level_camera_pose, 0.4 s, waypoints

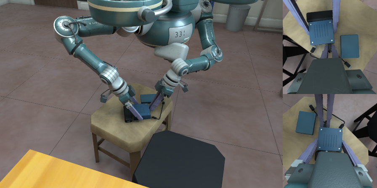R -10 622 648, 48 88 7, 15 0 -99, 78. L 51 626 680, -46 89 -6, -14 0 99, 11. Camera 940, 0 63 78, 100 0 0
R498655412548588507515500401078 L513657420454589494486500599011

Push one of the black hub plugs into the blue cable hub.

R499656412550586508515500401068 L511656420452587493486500599002
